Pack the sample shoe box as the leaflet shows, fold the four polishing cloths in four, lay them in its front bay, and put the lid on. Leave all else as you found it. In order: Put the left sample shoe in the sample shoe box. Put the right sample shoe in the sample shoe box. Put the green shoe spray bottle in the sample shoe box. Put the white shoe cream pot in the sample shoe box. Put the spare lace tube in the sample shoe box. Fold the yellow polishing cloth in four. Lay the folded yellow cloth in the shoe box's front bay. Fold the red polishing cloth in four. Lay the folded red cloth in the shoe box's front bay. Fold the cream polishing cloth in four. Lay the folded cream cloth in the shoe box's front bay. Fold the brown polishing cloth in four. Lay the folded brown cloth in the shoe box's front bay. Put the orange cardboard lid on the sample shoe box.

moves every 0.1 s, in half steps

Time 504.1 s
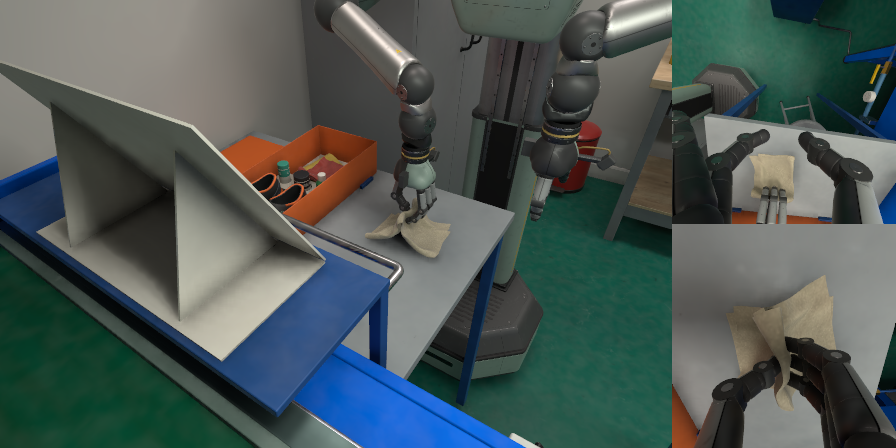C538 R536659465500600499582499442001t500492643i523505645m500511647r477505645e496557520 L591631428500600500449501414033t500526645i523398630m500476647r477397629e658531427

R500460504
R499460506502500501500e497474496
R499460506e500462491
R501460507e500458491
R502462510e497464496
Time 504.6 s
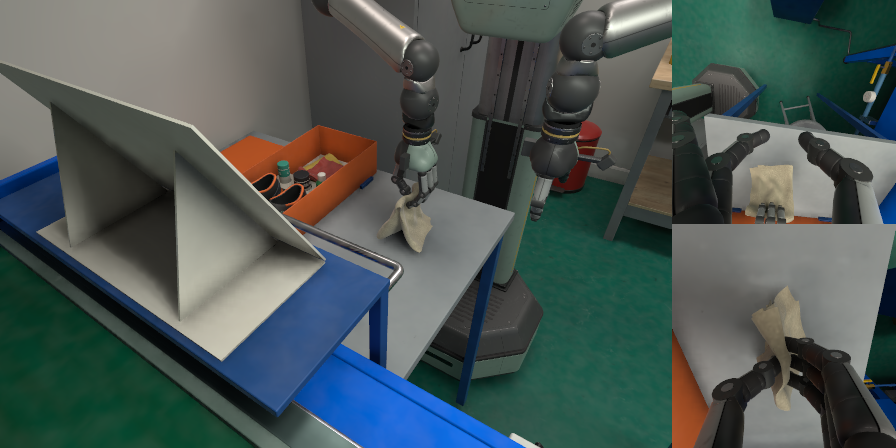C538 R536648466500600500582500442001t500492643i523505645m500511647r477505645e494548519 L591631428500600500449501414033t500526645i523398630m500476647r477397629e658531427

R502462514e496462500
R501464519e493458501
R502462522e491462504 Le496500500
R501464523e492462507 L500498504
R501462523e494456508
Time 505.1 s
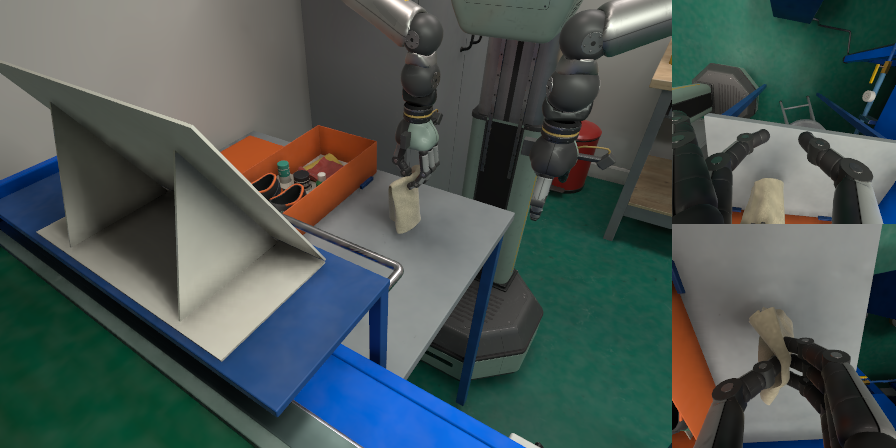C538 R536638471500600500582500442001t500492643i523505645m500511647r477505645e492537521 L591631428500600500449500414033t500526645i523398630m500476647r477397629e658530427

R500468525e490468511
R499468524e489474512
R496470525e491466513
R497474528e494464512
R498474526e494470512
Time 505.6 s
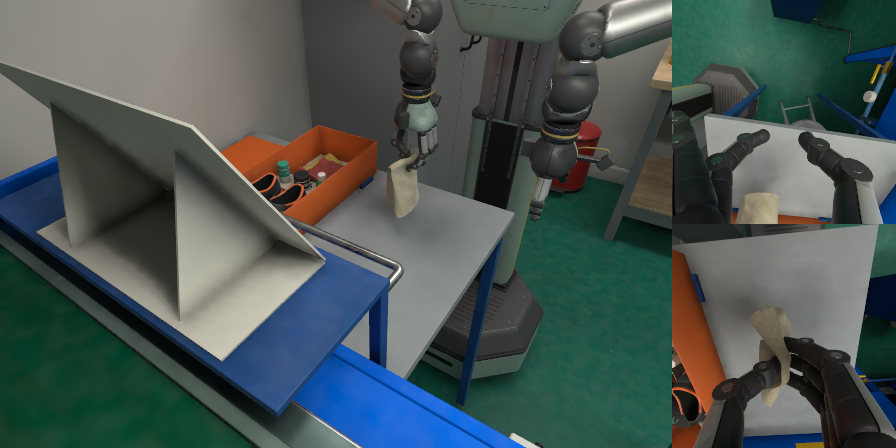C538 R536630477500600500582500442001t500492643i523505645m500511647r477505645e489528525 L591631429500600500449501414033t500526645i523398630m500476647r477397629e658531427

R496482521
R496488516
hold
hold
hold
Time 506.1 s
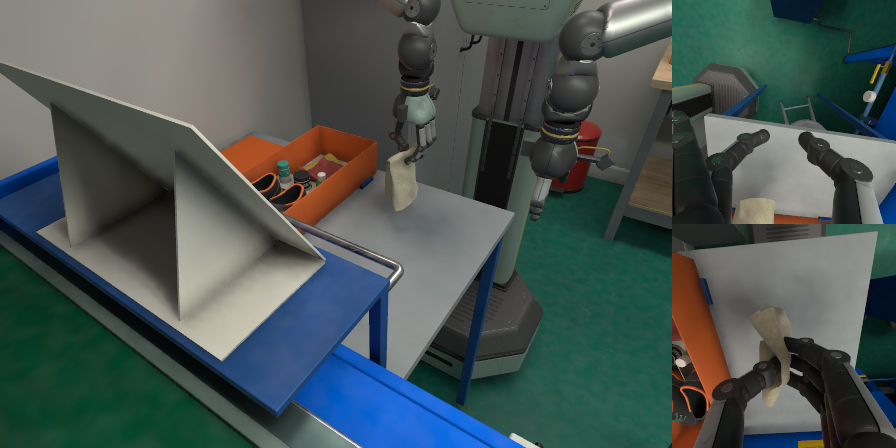C538 R535628479500600500582500442001t500492643i523505645m500511647r477505645e488525527 L591631429500600500449501414033t500526645i523398630m500476647r477397629e658531427

hold
hold
R500498504
hold
hold
